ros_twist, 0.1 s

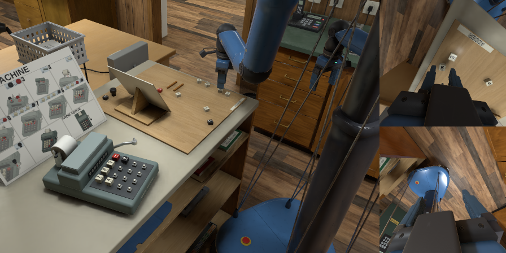R 210 -215 944, 0 0 -100, 0 -100 0, 94. L 462 101 894, 0 0 -100, -73 68 0, 34. Base. Camera -570 818 1636, 69 -38 -62, -46 -89 3

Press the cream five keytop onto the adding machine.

right_twist: {linear: {x: 0.000, y: 0.000, z: 0.000}, angular: {x: 0.00, y: 0.00, z: 0.00}}
right_gripper: {position: 0.094}
left_twist: {linear: {x: 0.000, y: 0.000, z: 0.000}, angular: {x: 0.00, y: 0.00, z: 0.00}}
left_gripper: {position: 0.034}
cmd_vel: {linear: {x: 0.000, y: 0.000}, angular: {z: 0.00}}
